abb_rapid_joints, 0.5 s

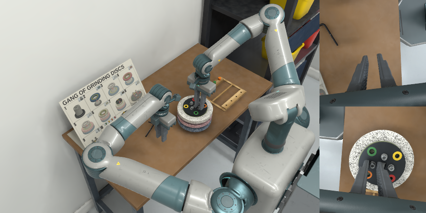R joints 130 42 -130 127 -72 66 163, 479 -229 133, 0 -1 -100, 100 -4 0, 19. L joints 95 23 -83 115 98 -96 -1, 493 39 147, 0 0 -100, -100 7 0, 22. Torso joints 662. Base. Camera -75 694 1275, 45 -51 -73, -77 -64 -2
T_ROB_R: MoveAbsJ [129.7,42.2,-129.9,126.7,-72.3,65.8,162.9], vmax, fine, tool0;
T_ROB_R: g_MoveTo 19.4;
T_ROB_L: MoveAbsJ [95.4,22.9,-83.3,115.4,98.1,-95.7,-1.0], vmax, fine, tool0;
T_ROB_L: g_MoveTo 21.8;
Set_torso [661.6];
Set_base [0.0,0.0,0.0];

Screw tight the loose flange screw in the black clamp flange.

T_ROB_R: MoveAbsJ [118.4,47.4,-114.4,126.8,-76.6,76.9,102.7], vmax, fine, tool0;
T_ROB_L: MoveAbsJ [95.5,22.9,-83.3,115.4,98.2,-95.7,-1.0], vmax, fine, tool0;
Set_base [0.1,0.0,0.0];
